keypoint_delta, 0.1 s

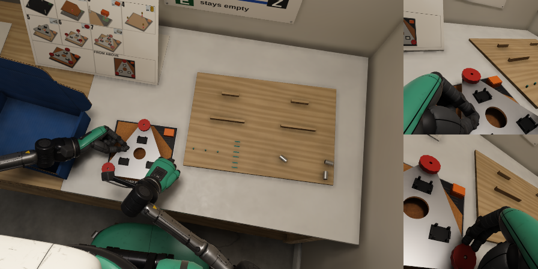R -121 1095 225, 0 100 1, 48 0 88, 30, tips 15 22 124, 24 68 125, 7 67 126, -10 43 56, -22 42 51. L -240 1103 307, 74 61 -28, -36 1 -93, 0, tips 16 -49 122, 17 -55 127, 6 -45 63, -10 -43 56, -22 -42 51. Base. Camera 1146, 0 95 31, 100 0 0

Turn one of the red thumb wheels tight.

R500501501497499495502499504t500497500i500503500m500503501r500500500l501500500 L499510499498503500498503500t506467477i510546470m500500500r500500500l500500500 B500500500
